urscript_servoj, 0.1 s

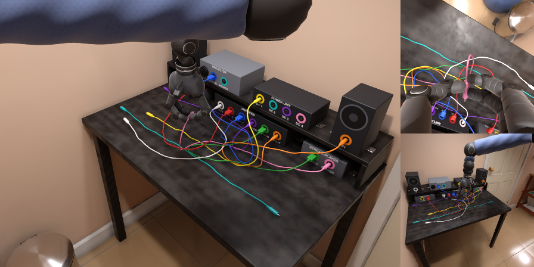R joints 74 94 -91 110 -69 -8 44, 489 -726 163, 8 -3 -100, 50 87 1, 0, tips 0 -14 159, 15 7 161, -15 11 161. Torso joints 826. Base. Camera -411 -650 775, 80 -10 -60, -12 -99 1
servoj([1.2873, 1.6493, -1.5948, 1.9206, -1.2090, -0.1390, 0.7707])
rq_move(254)
set_thumb([0.000, -0.014, 0.159])
set_index([0.015, 0.007, 0.161])
set_middle([-0.015, 0.011, 0.161])
set_torso([0.826])
set_base([0.000, 0.000, 0.0000])

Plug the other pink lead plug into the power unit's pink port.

servoj([1.3333, 1.7076, -1.6204, 1.8846, -1.2324, -0.1141, 0.7696])
rq_move(255)
set_thumb([0.000, 0.004, 0.147])
set_index([0.015, -0.008, 0.152])
set_middle([-0.015, -0.004, 0.152])
set_base([0.000, 0.000, 0.0002])
